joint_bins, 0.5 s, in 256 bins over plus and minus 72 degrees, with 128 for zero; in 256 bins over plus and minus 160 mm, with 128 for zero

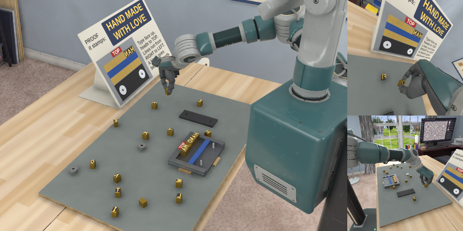R joints 97 41 -111 89 -123 59 -103, 663 -181 85, 1 -1 -100, 97 -25 1, 6, tips 15 31 124, 16 60 125, 6 44 65, -10 41 58, -22 41 52. Torso joints 749. Camera -283 707 885, 59 -57 -58, -70 -72 0

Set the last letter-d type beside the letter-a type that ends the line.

130 132 128 164 116 137 140 0 128 128 128 128 128 128 128 128 128 128 128 128 128 128 128 128
